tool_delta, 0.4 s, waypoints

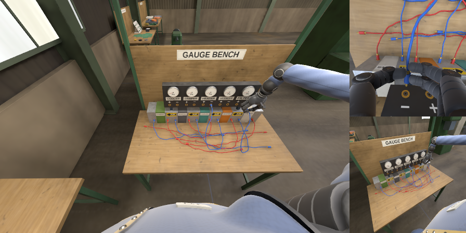R 576 654 664, -1 98 18, -100 -1 0, 3, tips 0 -14 159, 15 10 160, -15 14 161. Base. Camera 884, 0 73 68, 100 1 0

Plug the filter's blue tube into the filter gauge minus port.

R497499501500500500497t500506497i500497498m500494497 B500500500
